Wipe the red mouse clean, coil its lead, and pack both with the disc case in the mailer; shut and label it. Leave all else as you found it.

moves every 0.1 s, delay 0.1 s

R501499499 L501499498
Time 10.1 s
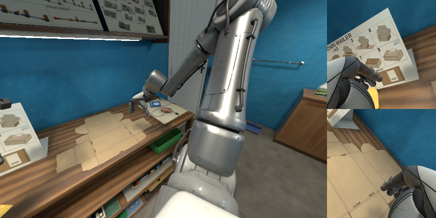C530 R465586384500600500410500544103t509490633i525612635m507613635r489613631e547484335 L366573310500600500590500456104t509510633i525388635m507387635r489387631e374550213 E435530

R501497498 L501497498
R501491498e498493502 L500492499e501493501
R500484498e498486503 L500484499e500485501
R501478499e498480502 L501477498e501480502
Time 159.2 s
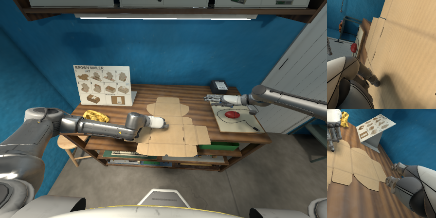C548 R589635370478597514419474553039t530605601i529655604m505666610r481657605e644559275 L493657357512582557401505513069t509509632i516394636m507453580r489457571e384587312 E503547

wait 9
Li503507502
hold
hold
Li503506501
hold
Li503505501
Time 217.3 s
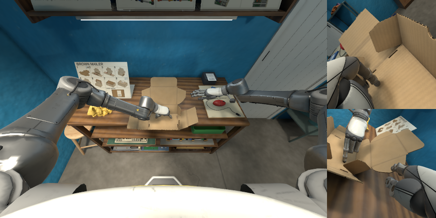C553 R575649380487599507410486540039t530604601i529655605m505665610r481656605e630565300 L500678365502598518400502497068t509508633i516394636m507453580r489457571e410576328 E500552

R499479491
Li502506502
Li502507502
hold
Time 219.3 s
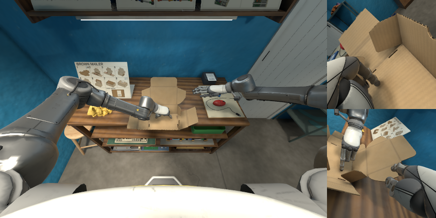C553 R575642376487599506411486544039t530604601i529655605m505665610r481656605e635555295 L500678365502598518400502497068t509508633i516394636m507453580r489457571e410576328 E500552

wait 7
Li502508502
hold
hold
hold
Rt499496505i499497503m500497504 Li502507501
Rt493471524i494487514m499469522r501487512
Rt486435535i490474522m499413519r503439525 Li502506501
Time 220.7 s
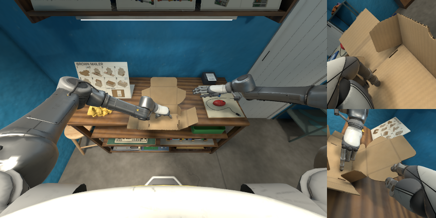C553 R575642376487599506411486544040t530602604i528653607m505663612r481656606e635555295 L500678365502598518400502497068t509508633i517394636m507453580r489457571e410576328 E500552

Rt482402527i490465524m501391477r507398499
Rt485413510i493470517m503421450r507406455 Li501507502
Rm502468456 Li501508502
Rt497477495r502488468
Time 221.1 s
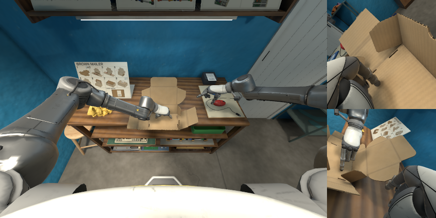C553 R575642376487599506411486544063t511503636i517616633m506550592r488546593e635555295 L500678365502598518400502497068t509508633i517394636m507453580r489457571e410576328 E500552

Rm500498493r501499492 Li502508502
Rr500501494
hold
Li502507501
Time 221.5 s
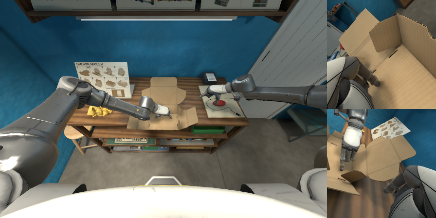C553 R575642376487599506411486544072t509490633i516611635m506547581r489543573e635555295 L500678365502598518400502497068t509508633i516394636m507453580r489457571e410576328 E500552

hold
Li502506501
hold
Li502507502e502505499
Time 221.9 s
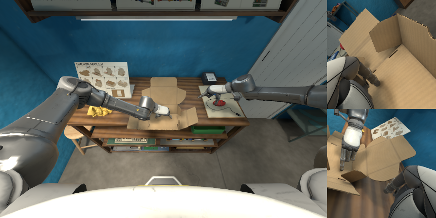C553 R575642376487599506411486544072t509490633i516611635m506547580r489544571e635555295 L500678365502598518400502497068t509508633i516394636m507453580r489457571e410576328 E500552

Le499513496
Re497498504 Li502508502e496519492
Le495523489
Le495527487
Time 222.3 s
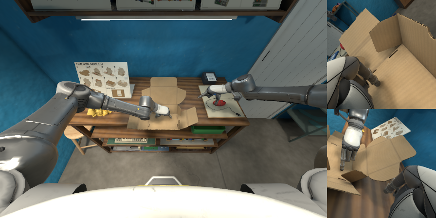C553 R575642376487599506411486544072t509490633i516611635m506547580r489544571e634555296 L500678365502598518400502497068t509508633i517394636m507453580r489457571e408580326 E500552

Le497525488
Li502507501
hold
R499500500
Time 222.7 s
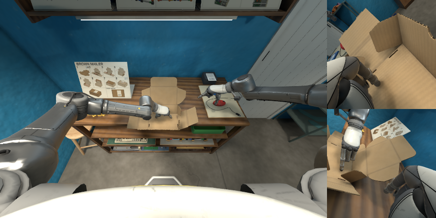C553 R575641376487599506411486544072t509490633i516611635m506547580r489544571e634554296 L500678365502598518400502497068t509508633i517394636m507453580r489457571e405588322 E500552

hold
Li502508502
hold
L496498498
L495480499
